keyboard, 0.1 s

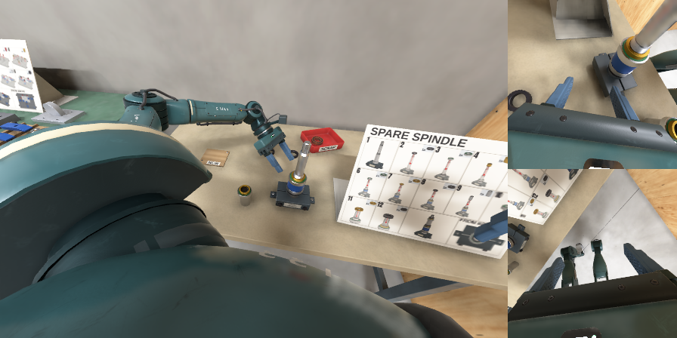R 365 230 57, 0 100 0, 69 0 -72, 110. L 111 421 437, 57 68 -45, -62 0 -78, 69. Base. Head 46 46. Camera 505, 0 72 69, 100 0 0

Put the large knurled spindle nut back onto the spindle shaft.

L> d7 f4 w21 i1 q3 j1 x7
